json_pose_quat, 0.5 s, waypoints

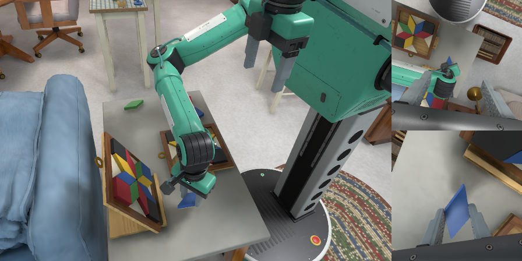R 517 54 68, 1 -1 -100, 51 -86 1, 37. L 391 80 463, 0 -1 -100, 0 100 -1, 79. Camera 712 411 724, -35 -63 -69, -90 44 5
{"right": {"position": [0.517, 0.054, 0.068], "rotation": [0.004, 0.964, 0.265, 0.005], "gripper": 0.037}, "left": {"position": [0.391, 0.080, 0.463], "rotation": [0.001, -0.001, 1.000, -0.006], "gripper": 0.079}}

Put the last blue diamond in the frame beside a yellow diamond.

{"right": {"position": [0.467, -0.099, 0.069], "rotation": [0.003, 0.958, 0.288, 0.004], "gripper": 0.033}, "left": {"position": [0.391, 0.079, 0.464], "rotation": [0.002, -0.001, 1.000, -0.005]}}
